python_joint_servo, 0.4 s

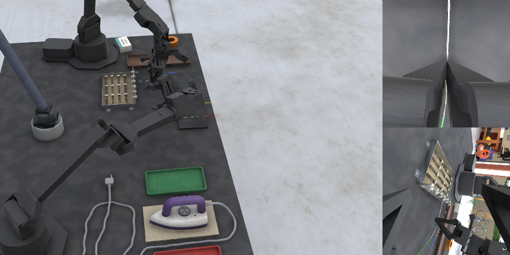R joints 43 63 28 67 99 -8, 346 45 124, -74 55 -39, -34 19 92, 66. L joints 32 11 116 8 61 36, 327 273 33, -16 -3 -99, -13 99 -1, 0. Camera 511 -1285 1122, -2 76 -64, 100 4 2
right.servo_j([0.746, 1.105, 0.489, 1.164, 1.734, -0.145])
right.gripper.move(0.066)
left.servo_j([0.565, 0.188, 2.018, 0.131, 1.065, 0.627])
left.gripper.move(0.000)

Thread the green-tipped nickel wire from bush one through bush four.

left.servo_j([0.566, 0.186, 2.020, 0.132, 1.063, 0.628])
left.gripper.move(0.022)
